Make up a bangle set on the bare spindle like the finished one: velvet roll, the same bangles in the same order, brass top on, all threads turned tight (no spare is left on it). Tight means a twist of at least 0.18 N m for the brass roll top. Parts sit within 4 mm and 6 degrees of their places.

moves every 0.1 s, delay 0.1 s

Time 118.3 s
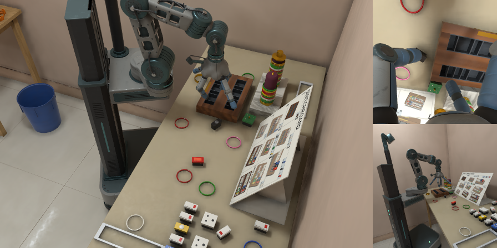C548 R526746515501600500583499556065t500458657i624500638m500542657r376500638e460656531

R453529486e471498491
R455531487500499500500e477496491
R459532488e485494492
R469528492
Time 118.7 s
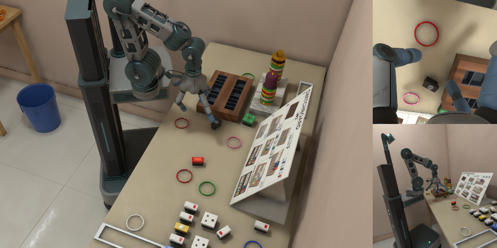C548 R504760509500600500582500557065t500458657i624500638m500542657r376500638e446655527

R481522495
R492512497
hold
hold
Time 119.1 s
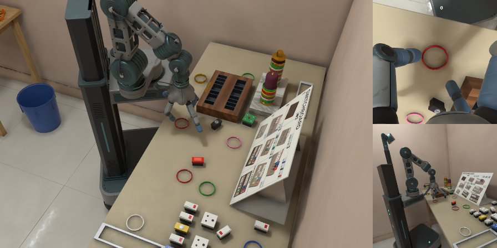C548 R497768508500600500582500557065t500458657i624500638m500542657r376500638e447654526

hold
R500510501500503500500
R500520501500505500500t500502500i499500501m500496500r501500501
R500523501500504500500i500500499m500499500r500500499
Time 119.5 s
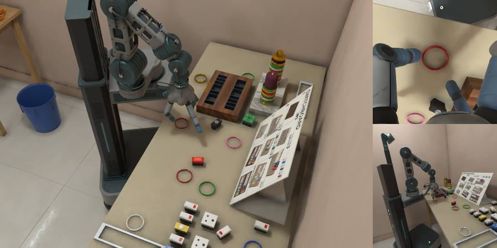C548 R497771508500600500584500555064t500458657i624500638m500541657r376500638e450654525

R500521500500503500500t500502500i499500501m500496499r501500501
R500516500i501500499m500501500r499500499
R500512500t500504500m500496500e509504498
R500508501e504504500
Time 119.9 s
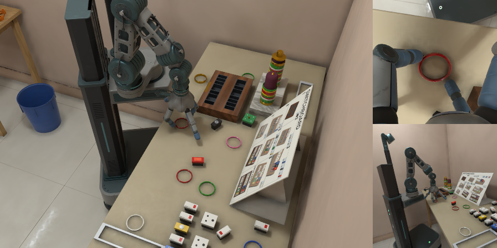C548 R497778508500600501586500552060t500460657i624500638m500539657r377500639e456655522

R500505501t500504501
R500505500500500500500t500500501m500499500
Rt500502500i497500503m500497500r502500502
Ri495500504m500496499r504500504
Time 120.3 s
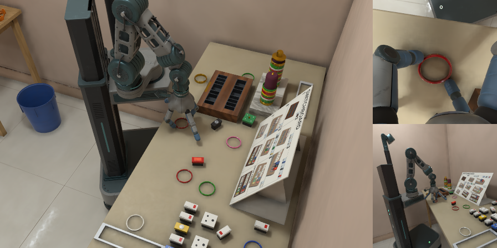C548 R497779508500600500586500552057t500462657i624500638m500538657r376500638e457656522

Ri495500504r504500504
Ri496500504r504500503
Ri495500504
Ri495500504r502500502
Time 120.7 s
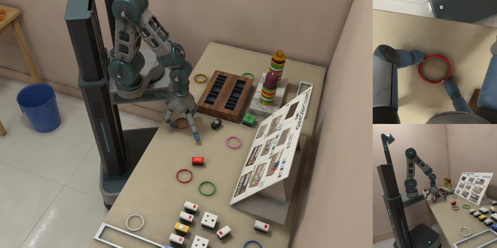C548 R497779508500600500586500551056t500462657i619500642m500537657r380500642e457656522

Ri498500502m500497500r505500504
R500501500i498500501
R500496501i499500500r502500501
R500492500i500500499r501500501
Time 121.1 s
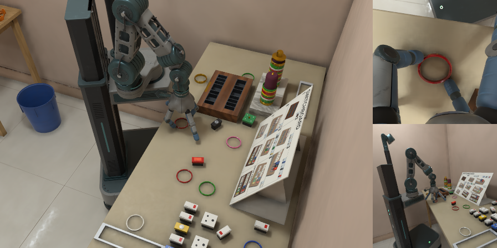C548 R497779508500600500586500552056t500462657i615500646m500537657r385500645e456656523

R500489500t500503499i499500500r501500501
R505483500r501500501
R510476500m500497499r499500499
R522468500m500496499r498500498
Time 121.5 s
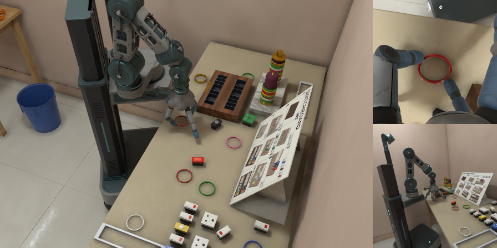C548 R497775508500600500586500552055t500463657i614500646m500537657r386500647e452656524

R533463501
R541463503t500502500r501500501
R544466505500499500500
R546468506
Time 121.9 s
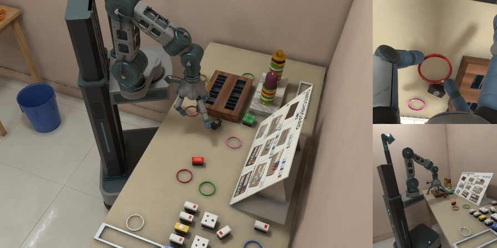C548 R510760508500600500586500552055t500463657i613500646m500537657r384500645e451655525

R548470507r499500499
R549472509r497500497
R550473510500499500500e536505495
R550474512r502500501
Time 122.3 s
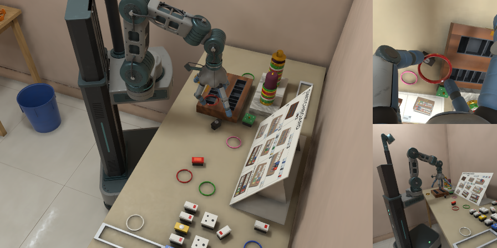C548 R529747511500600500585500552055t500463657i613500646m500537657r385500645e463655523

R548476514
R551477516
R551478516
R550479518500499500500
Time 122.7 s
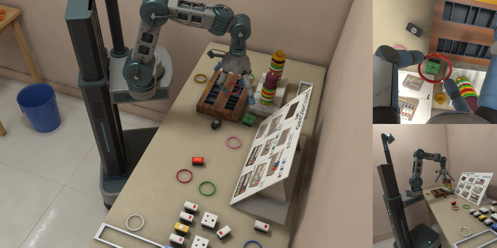C548 R550736516500600500585500553055t500463657i613500646m500537657r386500646e479658522

R551482520
R551485523
R550488524e548516511
R545494523
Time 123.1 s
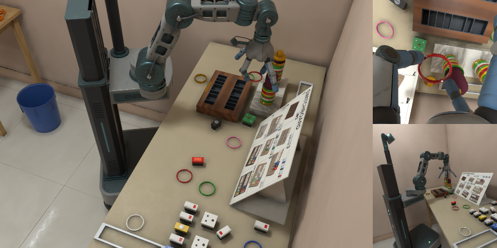C548 R571728524499600500584500554055t500463657i613500646m500537657r386500646e499662525

R538501520
R526508515
R514512509
R505508503
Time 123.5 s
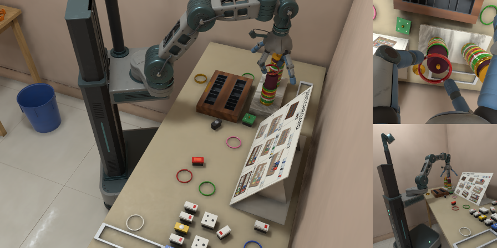C548 R587728532499600500584501554055t500463657i613500646m500537657r386500646e515667529

hold
hold
hold
hold
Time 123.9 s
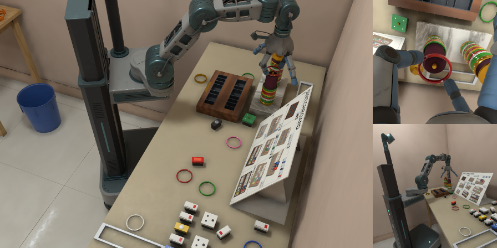C548 R588730533500600500584500554055t500463657i613500646m500537657r386500646e516668530

hold
R500509500
R500519499
R500527499
R500530500
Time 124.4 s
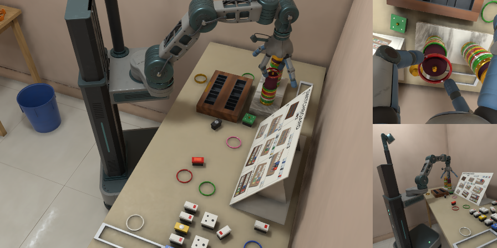C548 R588734532500600500584500554055t500463657i613500646m500537657r386500646e516668530

R500531501
R500528500m500497499
R500518500t500501500m500499500
R500507500t500499500m500501500
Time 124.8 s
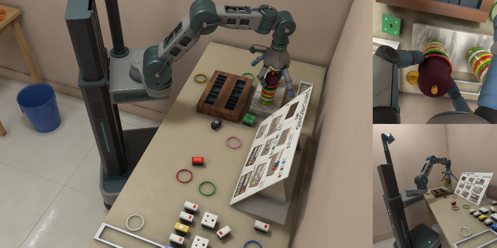C548 R588746532500600500584500554055t500463657i613500646m500537657r386500646e517670529

R500501500t500497500m500503500
Rt500496500m500504500
hold
Rt500498500i505500497r495500496
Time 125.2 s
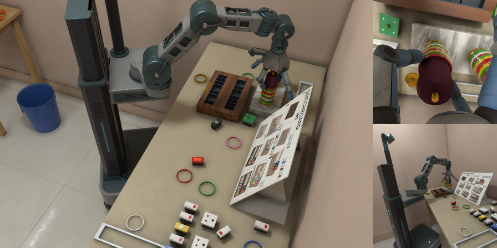C548 R588748532500600500584500554060t500460658i613500646m500540657r386500646e517671529

R500498500i506500496r493500494
R500487500i507500495m500501500r493500494e498501499
R500474500i506500495
R498463499i505500496r496500497
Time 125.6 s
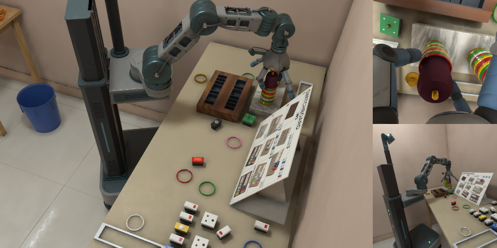C548 R588746532500600500584500554064t500458658i619500643m500541657r380500641e517671529

R496458496
R490461488500502500500r499500499
R482468480500504500500r499500499
R472477469500506501500
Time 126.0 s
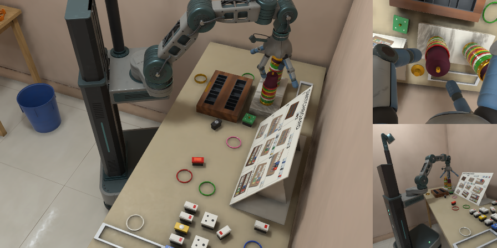C548 R586730530501600500585499553065t500458658i624500638m500542657r377500638e514667529

R465484462500508501500
R462490458500509500500
R461496457500508500500
R461500457500508501500
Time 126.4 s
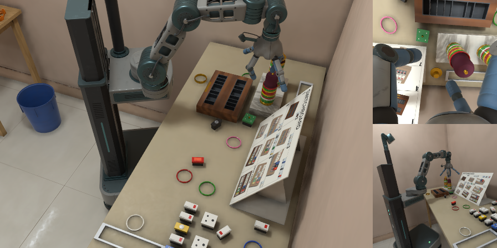C548 R573722515501600500590499543065t500458658i624500638m500542657r376500638e501662523

R461503457500508501500
R461505457500509500500
R461507457500509500500e470499488
R461508457500508501500e473500489
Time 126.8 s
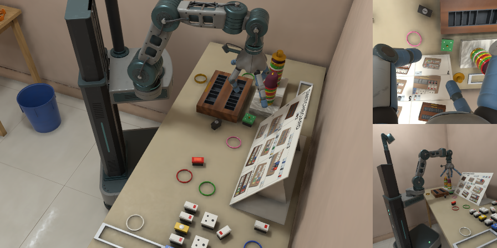C548 R556723497501600500595499532065t500458658i624500638m500542657r376500638e486659517

R461509458500508501500e476500490
R462510458500509500500
R462511458499509500500
R462512458499508500500
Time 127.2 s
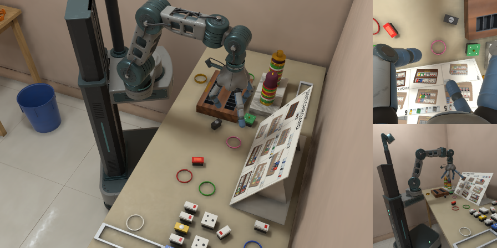C548 R539727480500600501598499520065t500458658i624500638m500542657r376500638e475659513

R462513458500508500500
R462514458500508501500
R462515458499509501500
R462515459499509500500
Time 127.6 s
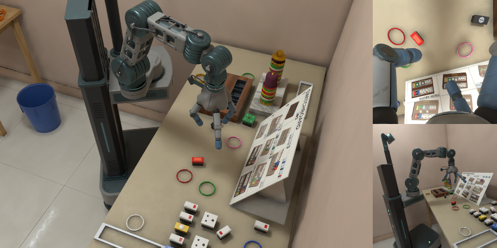C548 R522733462500600501600500508065t500458658i624500638m500542657r376500638e468660508

R462515459499508500500
R462516459500508500500e489510480
R464517459500509500500e490512478
R462517459499509500500e491511478
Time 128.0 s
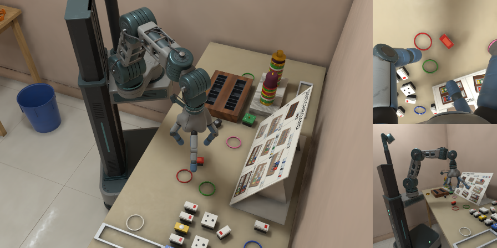C548 R506739445500600501600500496065t500458658i624500638m500542657r376500638e463662501

R463517459499508500500e491512477
R463518459499508500500
R463519459499509500500
R464520459499509500500
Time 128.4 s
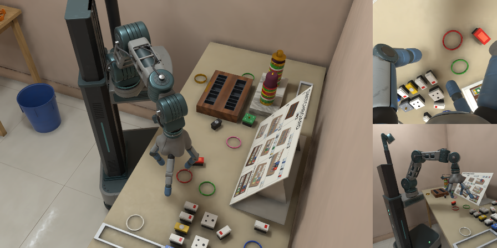C548 R490747427500600501599500484065t500458658i624500638m500542657r376500638e459668491

R464520460499508500500
R464521460499508501500
R464522460499508501500
R466523461499507500500
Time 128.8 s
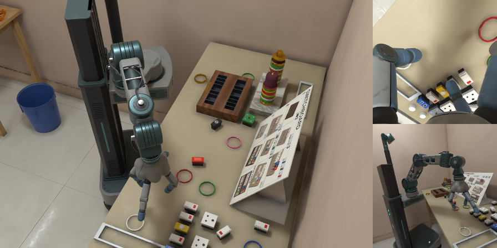C548 R474755410500600501596500471065t500458658i624500638m500542657r376500638e456677479

R468524464499506500500
R476522472
R485518482
R494510491
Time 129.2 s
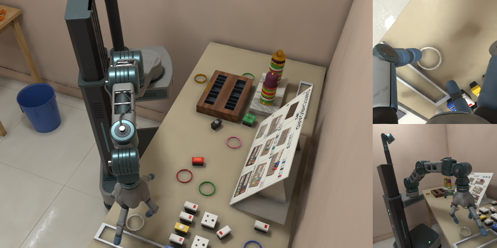C548 R460765396500600501593500464065t500458658i624500638m500542657r376500638e453691467

hold
hold
hold
R500510501t500501500m500499500e497505500
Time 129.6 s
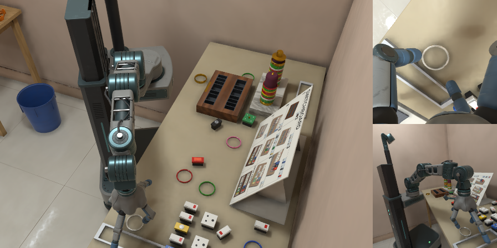C548 R458768394500600500593500464065t500458658i624500638m500542657r376500638e453694465

R501520502500499500500t500503499i499500501m500496499r502500502
R501524502t500501500i500500499m500499500r499500500
R501521501t500503499i499500501m500496499r502500502
R501516501t500500501i501500499m500500501r499500499
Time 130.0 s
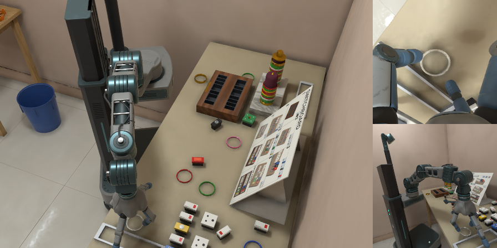C548 R458775394500600500594500465061t500460657i623500639m500540657r377500639e452697465

R500512501t500504500m500496500
R500508500t500504500r499500499
R500505500t500501500m500498500
Rt500502499i498500502m500496499r504500503
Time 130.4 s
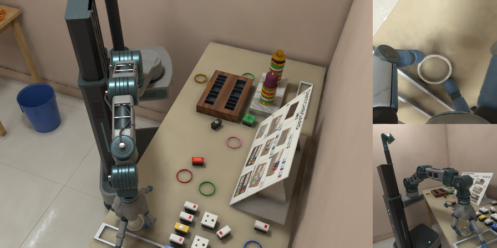C548 R458779395500600500593500465057t500462657i624500638m500538657r376500638e452698464

R500506500i496500504r505500504
Ri496500504r505500504
R500505500
hold
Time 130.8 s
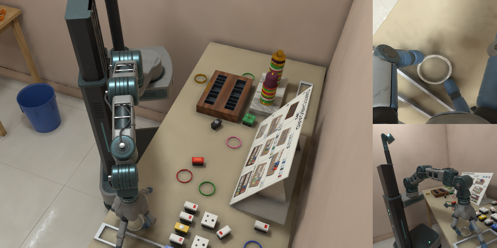C548 R459779394500600500594500465056t500462657i620500642m500537657r381500642e452698464

Rt500502500i498500501r502500502
hold
R500504500i498500502m500498500r503500503
R500501500i495500504r504500503
R500496500
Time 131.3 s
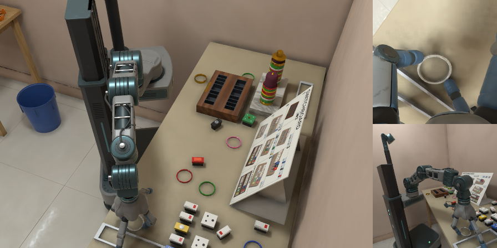C548 R459779394500600500594500465056t500462657i618500643m500537657r383500644e452698464

R500492500i498500501m500497500
R501489501i499500501
R504484505
R510478511500499500500t500502500
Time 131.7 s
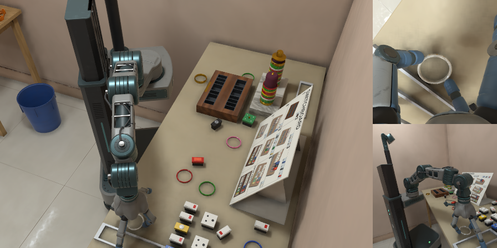C548 R459777395500600500594500465055t500463657i615500646m500537657r387500647e452697465

R519473521500496500500i502500498
R528472530500494500500i504500497
R533473536500492500500i503500498m500496499e506468528
R534475539501492500500i499500500
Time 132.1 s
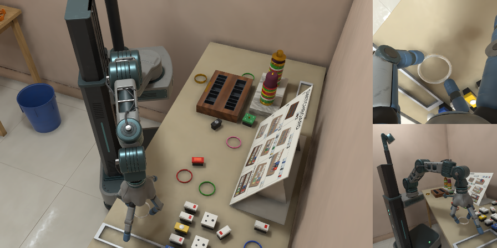C548 R466766402500600499595500469055t500463657i616500645m500537657r387500646e454685472

R535478540501492500500t500503499i500500499
R536480540501491500500i499500500
R537481540501491500500i498500502
R537481540501492500500
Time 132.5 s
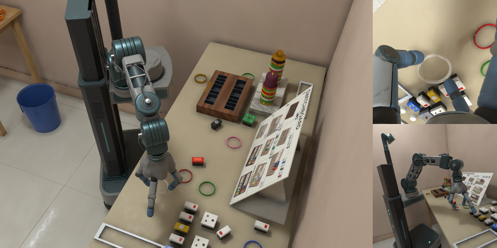C548 R481757419500600499598500481055t500463657i616500644m500537657r387500647e457673485

R538482540501492500500
R537483540501492500500
R537484540501491500500t500502500i502500499
R537484541501491500500
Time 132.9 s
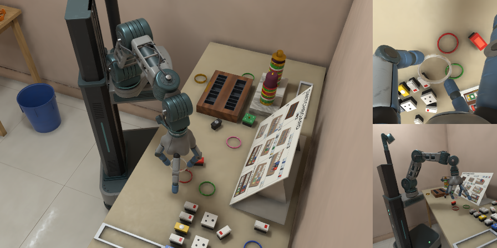C548 R497749435500600499600500492055t500463657i614500647m500537657r387500647e462666496

R537485541501492500500i503500498e507494518
R537485541501492500500
R537486540501492500500
R538487541501491500500
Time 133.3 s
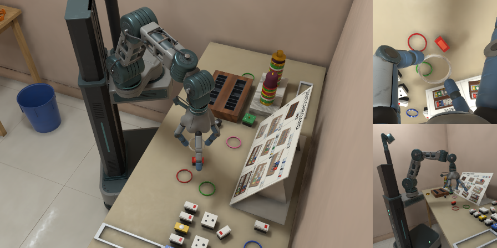C548 R515742454500600499600500506055t500463657i617500644m500537657r387500646e466661506

R538487541501491500500
R537486541501492499500
R538487541501492499500
R537488540500492500500
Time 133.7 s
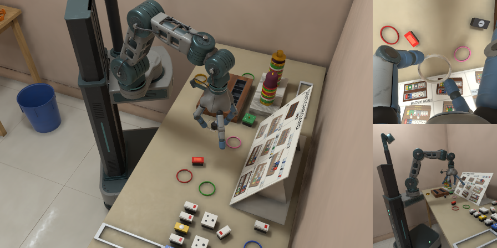C548 R529737469500600500599500517055t500463657i617500644m500537657r387500647e471660510

R537489541500492500500
R538489541501492500500
R538489541501491500500
R538490541500491500500
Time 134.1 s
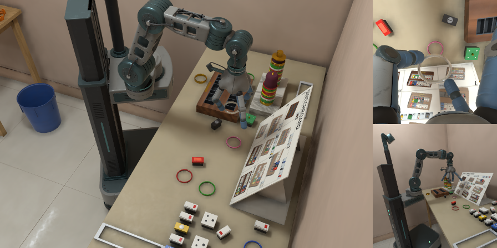C548 R545732487500600500596500528055t500463657i617500644m500537657r387500647e479659515

R538492542500492500500e527506509
R537492542500492500500
R537493541500492500500
R539494541500492500500
